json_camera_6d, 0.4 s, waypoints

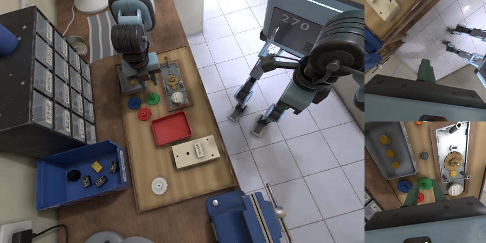R -122 -140 667, 8 36 93, 97 -26 2, 33. L 260 -42 468, 9 35 93, 58 -78 23, 0. Base. Camera 1532, -9 -34 -93
{"right": {"position": [-0.122, -0.140, 0.667], "rotation": [-0.248, -0.898, 0.364, 0.965, -0.260, 0.015], "gripper": 0.033}, "left": {"position": [0.260, -0.042, 0.468], "rotation": [-0.811, -0.516, 0.276, 0.578, -0.782, 0.235], "gripper": 0.000}, "base": [0.000, 0.000, 0.000]}

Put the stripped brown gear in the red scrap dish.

{"right": {"position": [-0.054, -0.178, 0.684], "rotation": [-0.247, -0.898, 0.363, 0.965, -0.262, 0.008], "gripper": 0.033}, "left": {"position": [0.260, -0.042, 0.468], "rotation": [-0.811, -0.516, 0.276, 0.578, -0.781, 0.235], "gripper": 0.000}, "base": [0.000, 0.000, 0.000]}
